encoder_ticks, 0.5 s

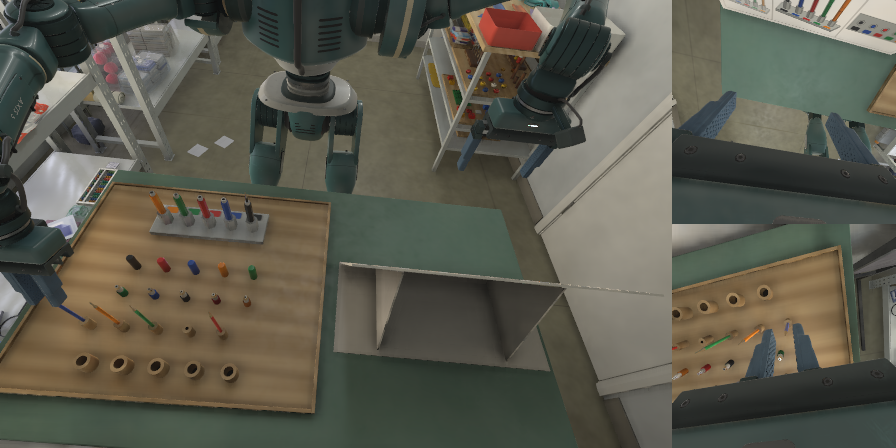R joints 91 32 -95 48 -91 71 -164, 677 -309 941, 28 0 -96, 2 -100 1, 22. L joints -18 117 18 107 115 -81 24, 393 396 1043, 0 0 -100, 0 -100 0, 110. Torso joints 380. Base. Camera 842 98 1420, -60 3 -80, -7 99 9
3079,2407,964,2596,1010,2855,187,22,1842,3384,2258,3269,3351,1127,2323,110,380,0,0,2048

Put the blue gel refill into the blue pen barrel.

3050,2407,961,2593,1003,2824,188,22,1843,3384,2257,3270,3351,1127,2323,110,380,0,0,2048
